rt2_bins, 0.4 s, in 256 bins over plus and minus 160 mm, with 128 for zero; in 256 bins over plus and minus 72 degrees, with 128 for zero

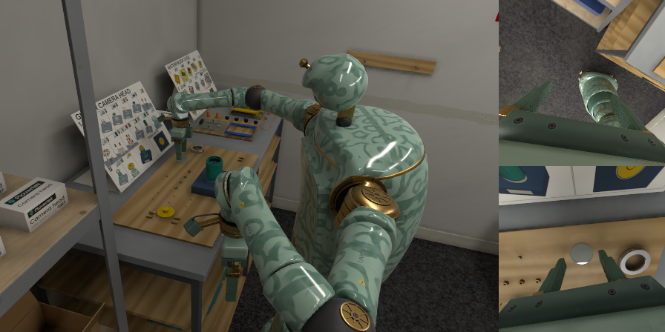R 557 -456 905, -1 0 -100, -13 -99 0, 61. L 341 271 1021, 0 0 -100, -1 -100 0, 110. Base. Camera 359 801 1586, -5 -87 -50, -100 2 8

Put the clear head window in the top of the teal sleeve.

0 129 128 127 128 128 128 113 128 128 128 128 128 128 0 128 128 128
